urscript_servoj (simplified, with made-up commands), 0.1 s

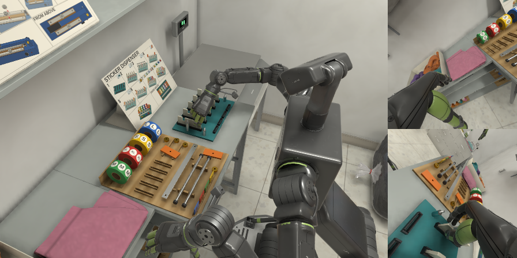R joints 47 66 -47 109 97 -60 -60, 457 -243 844, 31 1 -95, 9 100 3, 16, tips 15 31 125, 24 62 126, 6 62 126, -10 40 63, -22 39 56. L joints 140 107 -100 125 -91 95 -161, 310 439 1020, -1 0 -100, -100 0 1, 96, tips 15 12 123, 21 -106 124, 4 -106 125, -13 -107 122, -28 -104 102. Torso joints 327. Base. Camera 147 783 1792, 23 -70 -68, -95 -31 0
right: servoj([0.8200, 1.1567, -0.8223, 1.9018, 1.6925, -1.0481, -1.0454])
right: rq_move(211)
right: set_thumb([0.015, 0.031, 0.125])
right: set_index([0.024, 0.062, 0.126])
right: set_middle([0.006, 0.062, 0.126])
right: set_ring([-0.010, 0.040, 0.063])
right: set_little([-0.022, 0.039, 0.056])
left: servoj([2.4509, 1.8640, -1.7403, 2.1848, -1.5888, 1.6632, -2.8147])
left: rq_move(0)
left: set_thumb([0.015, 0.012, 0.123])
left: set_index([0.021, -0.106, 0.124])
left: set_middle([0.004, -0.106, 0.125])
left: set_ring([-0.013, -0.107, 0.122])
left: set_little([-0.028, -0.104, 0.102])
set_torso([0.327])
set_base([0.000, 0.000, 0.0000])

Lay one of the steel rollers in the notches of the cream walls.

right: servoj([0.8802, 1.1571, -0.8161, 1.9561, 1.6759, -1.0650, -0.8653])
right: rq_move(209)
right: set_thumb([0.015, 0.030, 0.125])
right: set_index([0.024, 0.063, 0.126])
right: set_middle([0.006, 0.063, 0.126])
right: set_ring([-0.009, 0.040, 0.065])
right: set_little([-0.021, 0.039, 0.058])
set_base([0.000, 0.000, -0.0001])
